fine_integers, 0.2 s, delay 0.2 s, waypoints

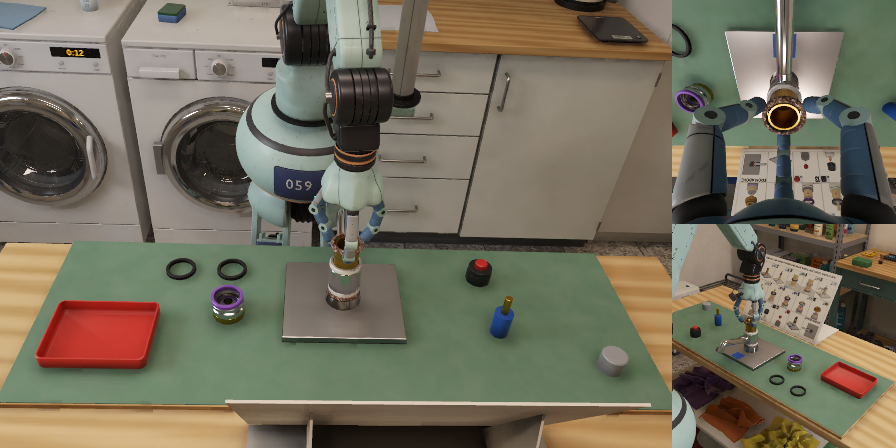R 434 64 149, 0 0 -100, 50 87 0, 48, tips 0 -32 146, 28 16 146, -28 16 147. Base. Camera 1175 -7 764, -79 5 -62, 3 100 5
43397,6409,14887,-8097,-30329,61,4817,0,-3194,14626,2794,1632,14647,-2784,1567,14701,0,0,0

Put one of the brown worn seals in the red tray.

44286,2383,17887,-8048,-30265,23,3346,0,-2677,14475,2182,1284,14474,-2031,1119,14430,19,51,3
